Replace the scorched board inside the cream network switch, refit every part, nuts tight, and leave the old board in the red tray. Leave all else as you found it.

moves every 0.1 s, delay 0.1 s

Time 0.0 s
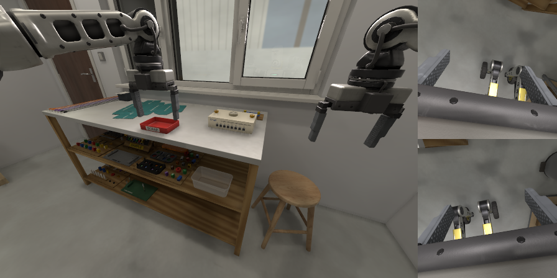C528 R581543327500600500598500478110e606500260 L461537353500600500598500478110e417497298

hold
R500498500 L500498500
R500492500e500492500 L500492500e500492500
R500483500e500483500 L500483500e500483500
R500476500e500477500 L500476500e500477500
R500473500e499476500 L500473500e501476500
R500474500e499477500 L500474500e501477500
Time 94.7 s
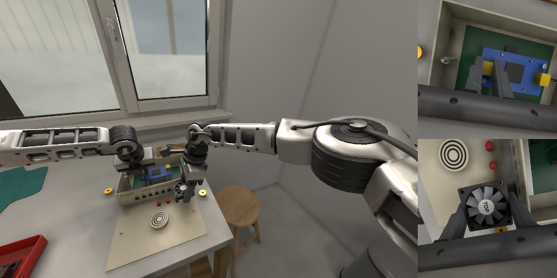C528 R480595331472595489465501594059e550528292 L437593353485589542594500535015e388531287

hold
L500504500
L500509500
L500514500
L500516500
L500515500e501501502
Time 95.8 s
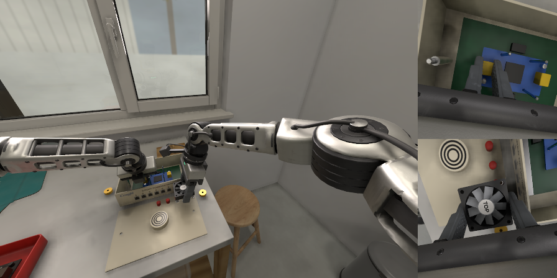C528 R480595331472595489465500594059e550528292 L437602353485589543594500535015e389532288

hold
L500501500500500500511
hold
hold
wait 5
L500495500
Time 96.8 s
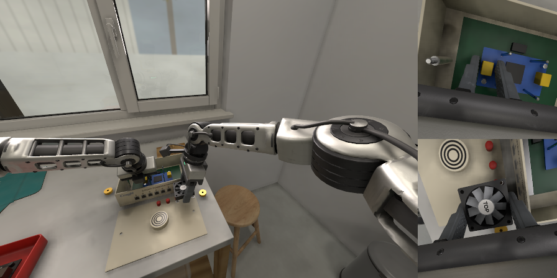C528 R480595331472595489465501594059e550528292 L437602353485589543594500535026e389532288

L500487500
L500475500
L500462500
L500460500
L500469500
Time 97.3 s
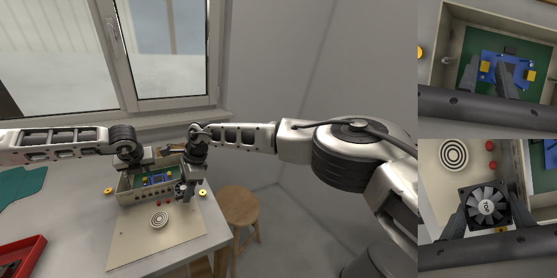C528 R480595331472595489465501594059e550528292 L437587353485589543594499534026e388530286

L500482500
hold
L500499500
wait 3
R501500500 L501500501 B500500501
R502500500 L502500501 B500500503
L503500501500501500500 B500500505
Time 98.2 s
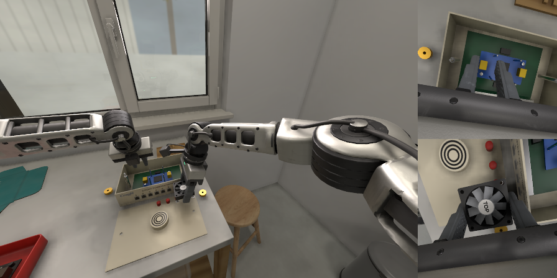C528 R480595331472595489465501594059e550528292 L437583353485589543594500535026e388528286

R502499501500501500500 L503500501 B500500507
R504499501 L504500502500501500500 B500500508
R506500501500502500500 L506500502500501500500 B500500509
R507500501 L508500503500502500500 B500500510
R507500501500502500500 L509500504500502500500 B500500512
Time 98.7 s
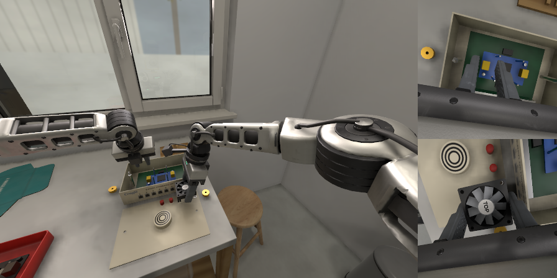C528 R482595331472595490467501595059e552527292 L440583354485589543594500533026e389528288

R508500501500502500500 L509500504500502500500 B500500514
R509500501500502500500 L510500504500502500500 B500500515
R511499501500503500500 L513500505500503500500 B500500516
R512499501500503500500 L515500506500503500500e510494510 B500500518
R513499501500503500500 L516500506500503500500 B500500519
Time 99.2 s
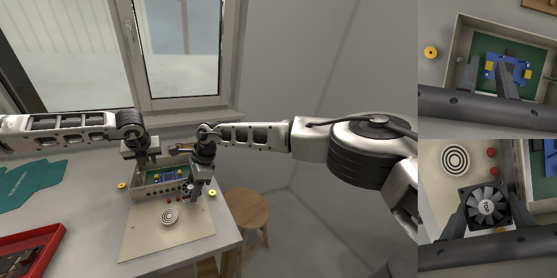C528 R487595332471595491472501596059e557526292 L446583356487589544596500528026e393526292

R513500501500503500500 L517499506500503500500 B500500520
R515500501500504500500 L518500506500504500500 B500500520
R516500501500504500500 L520500506500504500500 B500500521
R517499501500504500500 L521500506500504500500 B500500522
R517500500500504500500 L521500506500504500500 B500500523
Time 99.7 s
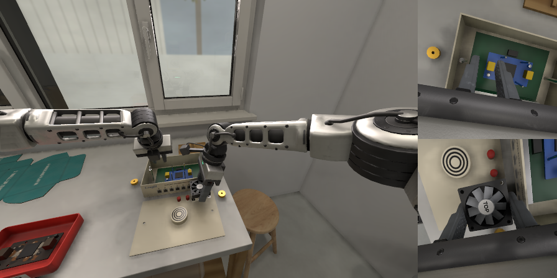C528 R495595332471595493478500598059e565524292 L455583360490589544598500522026e400525298

R517500500500504500500 L521500506500505500500 B500500524
R518500500500505500500 L523500506500505499500 B500500524
R519499500500505500500 L524500506500505499500 B500500525
R520499499500505500500 L525500505500505500500 B500500525
R520500498499505500500 L525500504500505500500 B500500525
